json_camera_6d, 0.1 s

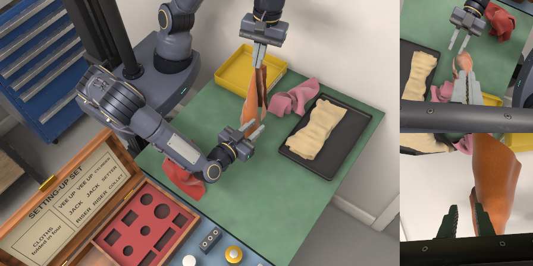R 177 -23 1125, 71 -58 40, -71 -55 44, 26. L 154 -190 967, -6 71 70, -91 -32 25, 2. Camera 1091, -10 -55 -83
{"right": {"position": [0.177, -0.023, 1.125], "rotation": [0.037, 0.598, 0.800, -0.707, -0.551, 0.444], "gripper": 0.026}, "left": {"position": [0.154, -0.190, 0.967], "rotation": [-0.403, 0.626, -0.668, -0.913, -0.323, 0.248], "gripper": 0.002}}

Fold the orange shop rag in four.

{"right": {"position": [0.179, -0.025, 1.126], "rotation": [0.037, 0.598, 0.800, -0.706, -0.551, 0.445], "gripper": 0.026}, "left": {"position": [0.154, -0.190, 0.967], "rotation": [-0.403, 0.626, -0.667, -0.913, -0.324, 0.248], "gripper": 0.000}}
